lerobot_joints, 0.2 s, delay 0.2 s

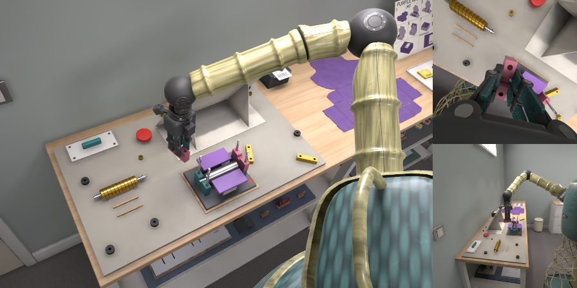R joints 127 40 49 115 -71 -66 54, 670 -170 229, 1 0 -100, 11 -99 0, 20. Torso joints 728. Base. Camera 130 248 1097, 43 -46 -78, -65 -76 10
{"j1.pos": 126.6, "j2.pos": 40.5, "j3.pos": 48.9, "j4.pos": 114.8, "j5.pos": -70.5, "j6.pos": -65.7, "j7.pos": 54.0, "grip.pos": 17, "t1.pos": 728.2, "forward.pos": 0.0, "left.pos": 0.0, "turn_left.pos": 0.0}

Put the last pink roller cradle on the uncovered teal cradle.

{"j1.pos": 132.4, "j2.pos": 46.9, "j3.pos": 44.7, "j4.pos": 122.9, "j5.pos": -71.6, "j6.pos": -66.4, "j7.pos": 67.5, "grip.pos": 8, "t1.pos": 728.0, "forward.pos": 0.0, "left.pos": 0.0, "turn_left.pos": 0.0}
